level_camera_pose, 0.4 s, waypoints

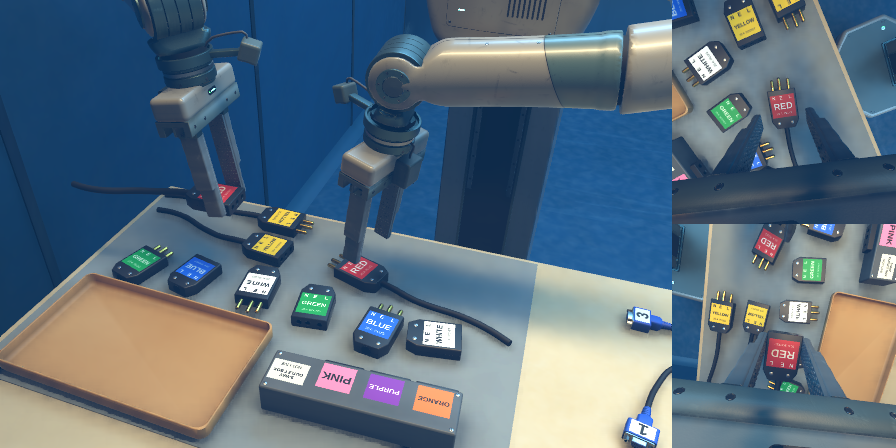R -152 448 708, 15 99 -5, -31 0 -95, 50. L 45 514 695, -12 99 10, 62 0 78, 64. Base. Camera 588, 0 57 82, 100 0 0
R462612427515599495469500405050 L511628424488599510562500578064 B500500500

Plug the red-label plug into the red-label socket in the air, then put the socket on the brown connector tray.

R461612426514599494459500409040 L512643424488599510562500579064
